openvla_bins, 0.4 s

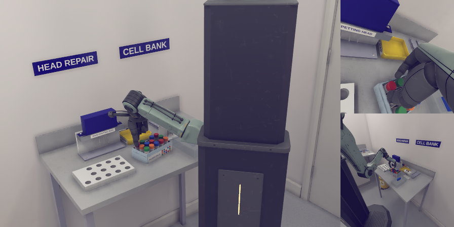R -148 116 1590, 4 92 39, 3 -39 92, 20, tips 19 29 149, 20 83 150, 8 52 89, -13 48 80. Base. Camera 821, -4 -92 -40

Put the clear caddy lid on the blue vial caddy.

127 105 118 128 128 128 43 128 128 128 128 128 128 128 128 128 128 128 128 128 128 128
